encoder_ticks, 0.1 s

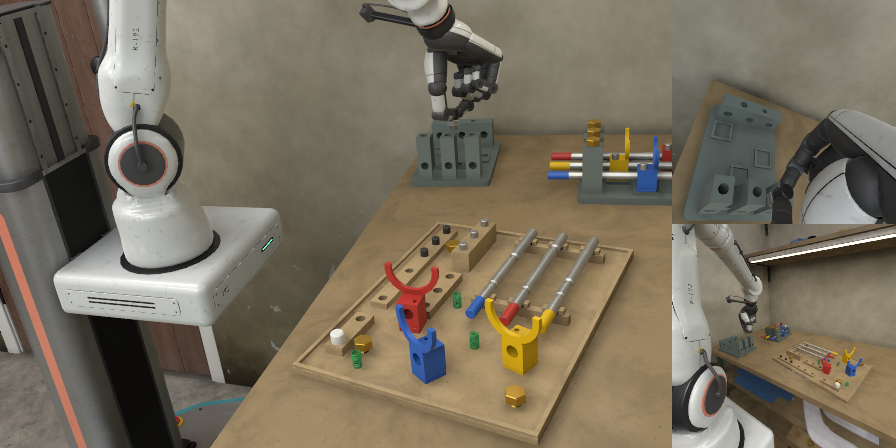R joints -29 6 110 17 47 -69, 490 338 127, -2 -8 -100, 39 92 -8, 2, tips 24 49 154, 26 82 156, 9 64 89, -14 60 79, -31 59 73. Torso joints 429. Base. Camera 766 -903 541, -36 83 -42, 93 34 -13
1713,2117,3305,2245,2579,1267,2,24,49,154,26,82,156,9,64,89,-14,60,79,-31,59,73,429,0,0,2048

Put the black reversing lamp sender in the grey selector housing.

1704,2144,3277,2277,2612,1174,0,25,56,152,27,75,153,9,64,89,-14,61,79,-31,59,73,429,0,0,2048
